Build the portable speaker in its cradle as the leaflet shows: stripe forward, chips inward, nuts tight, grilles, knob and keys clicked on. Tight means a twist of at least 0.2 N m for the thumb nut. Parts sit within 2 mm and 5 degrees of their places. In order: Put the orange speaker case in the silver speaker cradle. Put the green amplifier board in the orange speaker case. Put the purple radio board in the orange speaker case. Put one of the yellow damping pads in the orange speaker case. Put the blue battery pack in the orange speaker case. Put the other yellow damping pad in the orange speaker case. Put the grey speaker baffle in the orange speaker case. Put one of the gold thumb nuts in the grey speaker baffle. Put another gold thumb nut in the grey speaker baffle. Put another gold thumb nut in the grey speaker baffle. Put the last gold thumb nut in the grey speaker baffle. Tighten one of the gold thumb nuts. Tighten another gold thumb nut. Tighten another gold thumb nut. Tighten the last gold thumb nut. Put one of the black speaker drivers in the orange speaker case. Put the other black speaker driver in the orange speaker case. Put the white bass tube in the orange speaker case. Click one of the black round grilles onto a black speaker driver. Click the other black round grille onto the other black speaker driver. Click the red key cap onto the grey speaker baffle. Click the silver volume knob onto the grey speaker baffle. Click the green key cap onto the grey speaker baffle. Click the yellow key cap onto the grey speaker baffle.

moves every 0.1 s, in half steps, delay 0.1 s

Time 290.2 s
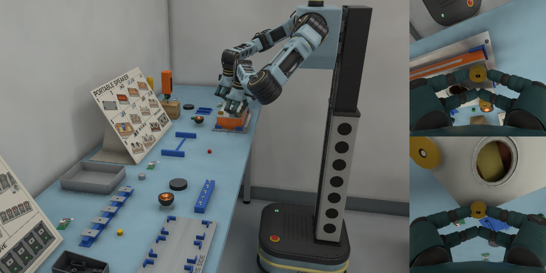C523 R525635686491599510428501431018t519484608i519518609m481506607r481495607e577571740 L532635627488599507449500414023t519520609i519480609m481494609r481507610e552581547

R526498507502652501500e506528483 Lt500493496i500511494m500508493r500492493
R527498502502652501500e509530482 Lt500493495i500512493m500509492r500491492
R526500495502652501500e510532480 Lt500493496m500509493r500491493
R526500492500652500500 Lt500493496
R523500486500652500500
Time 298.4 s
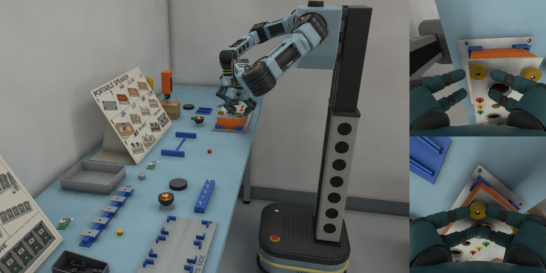C523 R530635677506599487591500542018t519483608i519517609m481505607r481495607e573560742 L538634629502599514401500516034t519525610i519475609m481475610r481525609e547574546

L480500490500350500500e516524505
L482504487500350500500
L487504487502376501500
L492504490501420503500
hold
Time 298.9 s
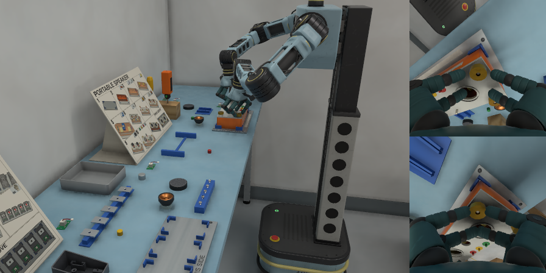C523 R530635677506599487591500542018t519483608i519517609m481505607r481495607e573560742 L533634627490599509435500424034t519525610i519475609m481475610r481525609e551579547

hold
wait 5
R503496499
hold
hold
R494496499500546500500 Lt500496500i500505500m500504500r500495500
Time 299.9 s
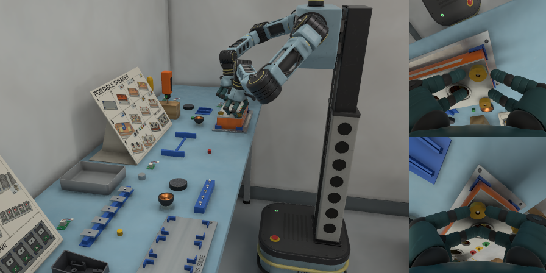C523 R530635677506599487591500542018t519483608i519517609m481505607r481495607e573560742 L532635627488599507448500414034t519525610i519475609m481475610r481525609e551580547

R486496496502594501500
R480498498502632501500e507506504 Lt500496500m500504500r500495500
R478498501502646501500e508510502 Lt500494500i500505500m500506500r500495500
R480498506500650500500e508512502 Li500505500r500495500
R481496512499650502500 Lt500494500i500505500m500506500r500495500
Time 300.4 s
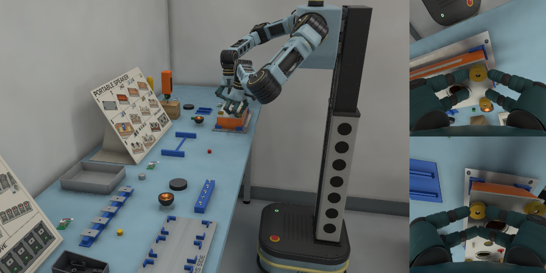C523 R527635677498599487599500484018t519483608i519517609m481505607r481495607e574561743 L532635626488599507448500414024t519521610i519480609m481479610r481520609e551580547

R484496516499652502500 Lt500500499i500500499m500506500r500495500
R486498520502652501500 Lm500506500r500495500
R492498521500652500500 Li500500499m500506500r500495500
R497498524500652500500 Lm500506499r500495500
R502496524502652501500 Lm500506500r500495500
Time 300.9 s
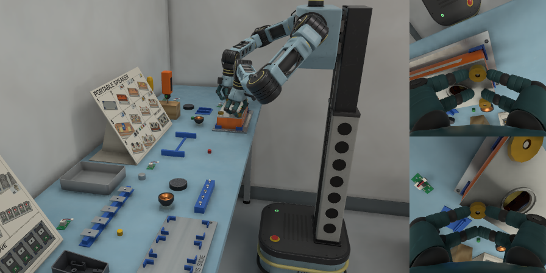C523 R523635680487599496535500406018t519483608i519517609m481505607r481495607e576566742 L532635626488599507448500414023t519519610i519480609m481488610r481513609e551580547

R507498523502652501500e499522486 Lm500505500r500495500
R513498522502652501500e499520486 Lm500505500r500495500
R516498519502652501500 Lt500498499i500503499m500502499r500498499
R521498515500652500500 Lt500495497i500508496m500505495r500495495
R523498512500652500500 Lt500492495i500512493m500508492r500492492
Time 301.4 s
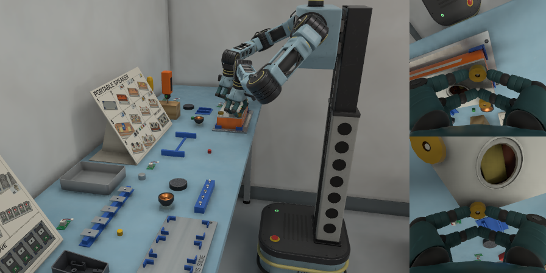C523 R524635685490599509435501424018t519483608i519517609m481505607r481495607e576570740 L532635627488599507448500414023t519519609i519480609m481494610r481507610e551580547

R525498506500652500500 Li500512492m500509492r500491492
R527498502502652501500 Lt500492495m500509493r500491493
R525498497502652501500e509530482 Li500511493
R526498492502650501500
R523498488500650500500 Lt500493496
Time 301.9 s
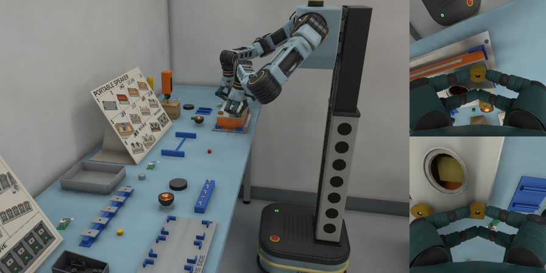C523 R529635687503599513402501519018t519483608i519517609m481505607r481495607e578577736 L532635626487599507448500414019t519517608i519483609m481495607r481506607e551580547

R521498485500652500500
R517498480500652500500
R512498477500652500500e520534479
R507498476500652500500
R503498476500644500500
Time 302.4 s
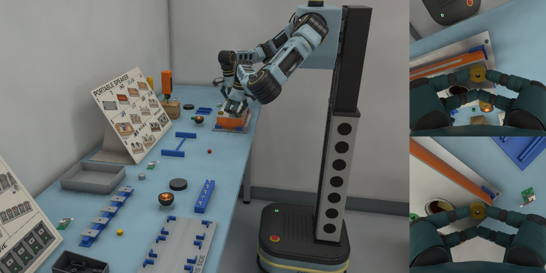C523 R533635683513599503469501595018t519483608i519517609m481505607r481495607e582585733 L532635626487599507448500414019t519518608i519483609m481495607r481506607e551580547

R501498482500604500500
R502498489502558501500
hold
hold
R503498499500502500500
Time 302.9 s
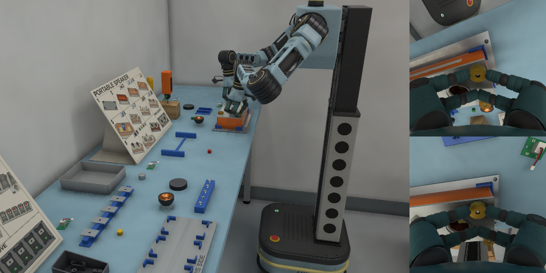C523 R533635680513599495534501594018t519483608i519517609m481505607r481495607e586589730 L532635626487599507448500414019t519518608i519483609m481495607r481506607e552580547

hold
hold
Rt500503498i500494496m500496497r500504497 L508496507500546500500
R502498501500492500500t500501500i500501500m500499500r500499500 L514498511500592500500
R503494507500454500500t500498500i500502500m500502500r500498500 L520498514498628499500
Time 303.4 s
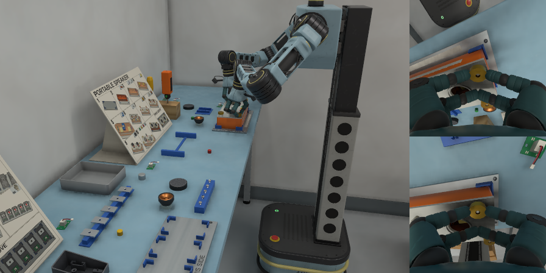C523 R533635680513599495535501594019t519483608i519518609m481506607r481494607e586589730 L533635627488599509439500421019t519518608i519483609m481495607r481506607e551580547

R503492514500410500500t500496500i500504500m500504500r500496500 L523498512498642499500
R501492522500376500500t500491502i500508502m500516501r500485501 L526498507500648500500
R497494524500362500500t500491503i500509503m500517502r500484502e472460523 L528498503500648500500
R494496525500356500500t500496501i500506502r500486502e472458523 L527498498500650500500
R492498521500354500500i500501499m500508501r500492501e476460521 L526498492500648500500
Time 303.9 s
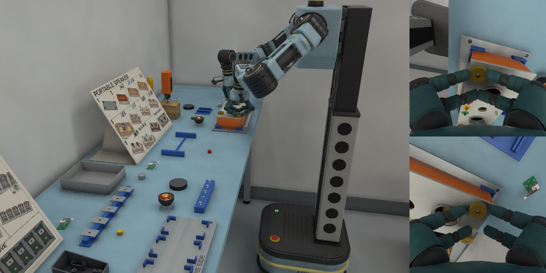C523 R532634683513599504468500595036t519474611i519526611m481520609r481481609e582585732 L537635629501599514400500508018t519518608i519483609m481495607r481506607e548575546

R487498518498354499500i500498498e480462518 L524496487500650500500
R483498513498354499500e481464516 L522498483501648498500
R480496509500354500500 L517498480500650500500
R480496506500354500500 L513498475500648500500
R478496501500354500500 L508498475500650500500
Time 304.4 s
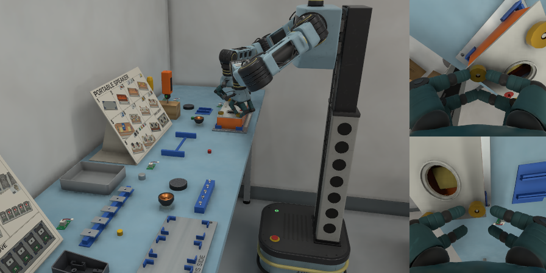C523 R529634686503599513402500522035t519475610i519525610m481525610r481475609e578577736 L541635626512599506456500590018t519518608i519483609m481495607r481506607e544570547

R480498495500354500500 L504498474500650500500
R480498490500354500500 L497498475500650500500
R482498487500352500500e491468515 L493498477500648500500e477472519
R487496483500352500500e491466515 L487498478500648500500
R491498480500354500500 L483498482500648500500
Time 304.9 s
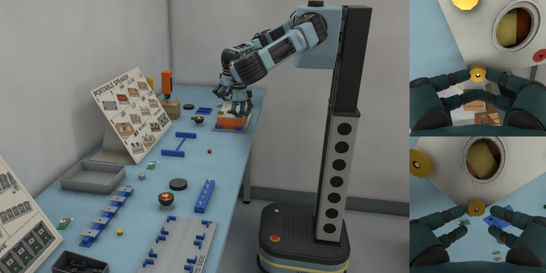C523 R524634685490599510431500428035t519475610i519525610m481525610r481475609e576571739 L541635621512599493556500583018t519518608i519483609m481495607r481506607e540566550

R495498478500354500500 L480498486500650500500
R498498476500354500500 L477498491499650502500
R503496476500354500500 L477498496499650502500
R509498477500354500500 L477498503500648500500
R512498479500352500500 L479498508500648500500
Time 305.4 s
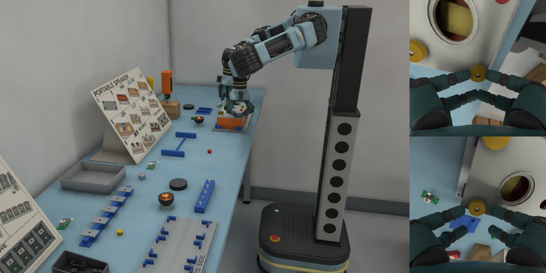C523 R523633680487599497526501403035t519475610i519525610m481525610r481475609e575566742 L536635618499599486600500494018t519518608i519483609m481495607r481506607e536560552

R516498481500352500500 L481498512500648500500
R520498486498352499500e491474504 L484498516500650500500
R522498490498354499500 L487498518499642502500
R525500494498354499500 L492498514499604502500
R523502497500362500500
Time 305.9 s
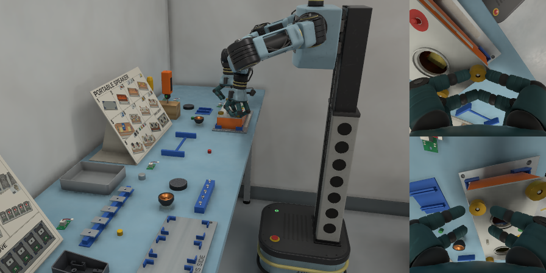C523 R527633677496599487596500472035t519475610i519525610m481525610r481475609e574562743 L532635621488599493547500412018t519517608i519483609m481495607r481506607e534555553

R519502500500398500500 L500498504
hold
hold
hold
hold
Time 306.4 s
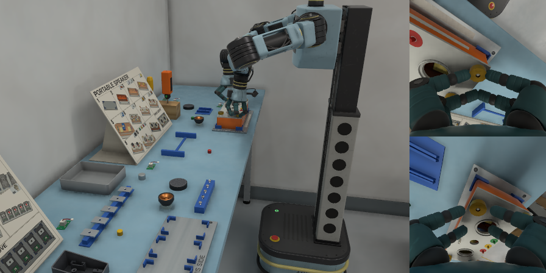C523 R529634676503599487597500526035t519475610i519525610m481525610r481475609e573560742 L532635622486599495532500405018t519517608i519483609m481495607r481506607e534553554

hold
Rt500504499i500495500m500496500r500505500 Lt500496498i500506497m500504497r500496497
Lt500501500i500501500m500499500r500499500
Rm500496500 Lt500502500i500498500m500498500r500502500
Rt500505500i500495500m500495500r500505500 Lt500504500i500496500m500496500r500504500
Rt500505500i500495500m500495500r500505500 Lt500508502i500491501m500485500r500516500
Rt500505500i500495500m500495500r500505500 Lt500509503i500491502m500483501r500517501
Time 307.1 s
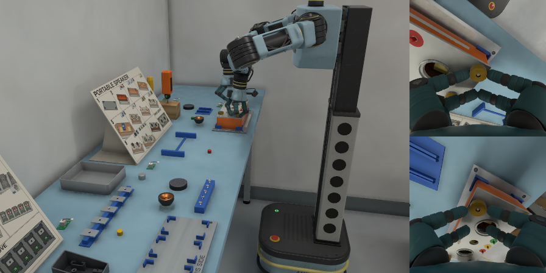C523 R529634677503599487597500526025t519479609i519520609m481521609r481480609e573560742 L532635622486599495532500405023t519520609i519481609m481493608r481508608e534553554

Rt500501500i500500499m500495500r500505500 Lt500504502i500495501r500514502
Rm500495500r500505500 Lt500500499i500499500m500492501
Rm500495500r500505500 L503498495500476500500m500496501
Rm500495500r500505500 L507494488500430500500
Rm500495500r500505500 L515494483500386500500r500501500
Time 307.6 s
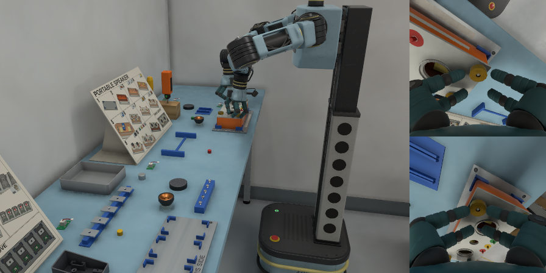C523 R529634677503599487597500526022t519482610i519520609m481513609r481487609e573560742 L532635622487599495535500406035t519526610i519474610m481476609r481524610e534553554

Rm500495500r500505500 L519494484500360500500
Rm500495500r500505500 L523496486500350500500
Rt500501499m500499499r500501499 L526498488500348500500e509524496
Rt500507495i500490494m500492493r500508493 L527498493500346500500
Rt500512492i500483488m500486487r500514487 L529498499500346500500
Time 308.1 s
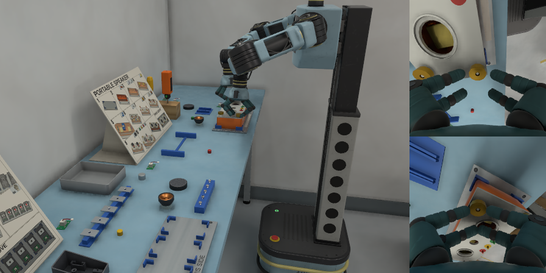C523 R529634677503599487597500526022t519482609i519520609m481507609r481493609e573560742 L536634619497599487598500479035t519525610i519474610m481475610r481525610e536559552

Rt500509494i500487491m500489490r500511490 L527498505500346500500
Rt500505498i500491496m500492494r500508494 L526498511500346500500
Rt500506498m500491494r500508494 L521500515498346499500
Rt500506497i500490495m500491493r500509493 L519500519498346499500
Rt500507496i500489494m500490492r500510492 L513500522500346500500
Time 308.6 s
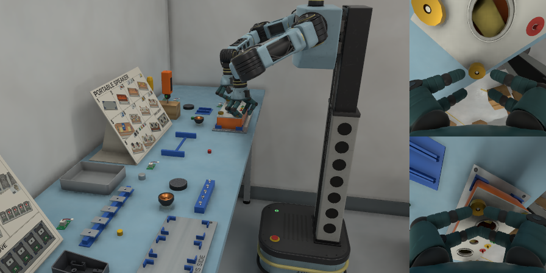C523 R529633677503599487597500526014t519485607i519516607m481506607r481495607e573560742 L540634620510599490572500569035t519525610i519474610m481475610r481525610e538563551

Rt500508496i500488493m500489492 L509498524500346500500
Ri500488492m500489491r500511491 L503498525500346500500
Rt500508495i500487492m500488491 L499498525500346500500e517516487
Rt500509494i500486491m500488490r500512490 L493498524500346500500
L487498522500346500500
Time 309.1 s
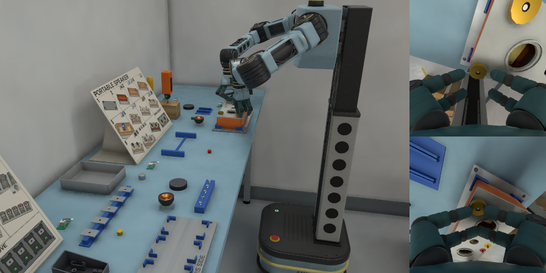C523 R529633677503599487597500526014t519485608i519516608m481505607r481495607e573560742 L542634625514599504473500596035t519525610i519474610m481475610r481525610e542568548

Ri500485490m500487489r500513489 L484498519500344500500
L480498514500344500500
Rt500510493i500484489m500486488r500514488 L479498508500346500500
L475498503502346501500
Rt500511493i500483488m500485487r500515487 L476500497502346501500
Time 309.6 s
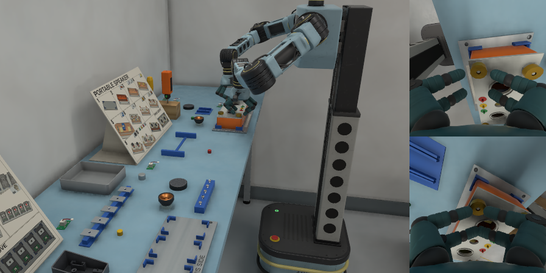C523 R529633677503599487597500526014t519485608i519516608m481505607r481495607e573560742 L538633629503599513402500522035t519525610i519474610m481475610r481525610e546573546

L476504493500346500500e517528503
Rt500512492i500482486m500484485r500516486 L482504491500370500500
L490502494499416502500
Rt500512491i500481485m500483484r500516484
hold
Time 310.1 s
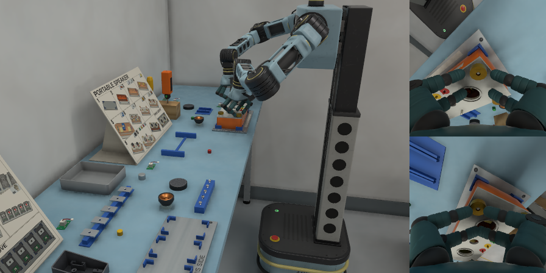C523 R529633677503599487597500526014t519485608i519516608m481505607r481496607e573560742 L533634628491599510426500433035t519525610i519474610m481475610r481525610e550578546

Rt500513490i500481484m500482483r500517483 L501500498
hold
R501504498498506499500t500514490i500480483m500482482r500518482 Lt500495499i500504499m500504499r500496499
R494504499498544499500t500514489i500479482m500482481r500518481
R487506499499588502500 L501502498m500504499r500496499
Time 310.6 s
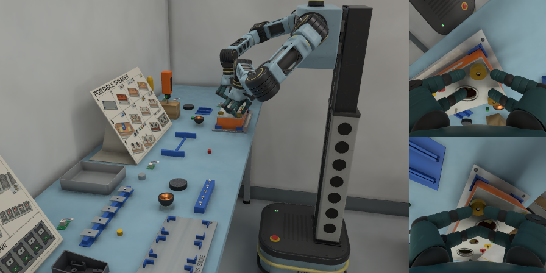C523 R529633677503599487597500526014t519485608i519516608m481505607r481496607e573560742 L533634627490599510430500429034t519525609i519475610m481475610r481525610e550578547

R482508503499622502500 Lt500495500i500505500m500505500r500495500
R480508506499638502500e509516501 Lt500495500i500505500m500505500r500495500
R479510511500644500500e507516500 L500500500t500498500i500505500m500505500r500495500
R482510515500646500500e507518497 Lt500502500i500501500m500505500r500495500
R484510519499646502500e508524495 Lt500502500m500505500r500495500
